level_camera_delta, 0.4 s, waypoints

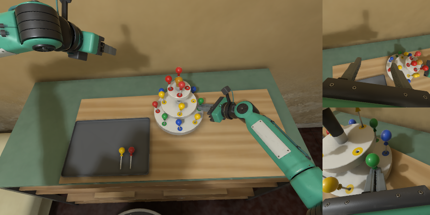R 137 704 460, -67 54 51, 63 6 77, 3. L -208 357 459, 21 76 61, 94 0 -33, 70. Base. Camera 763, -6 83 55, 100 7 0

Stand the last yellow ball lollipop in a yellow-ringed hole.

R503499498500500500512 L500500500500500500500 B500500500
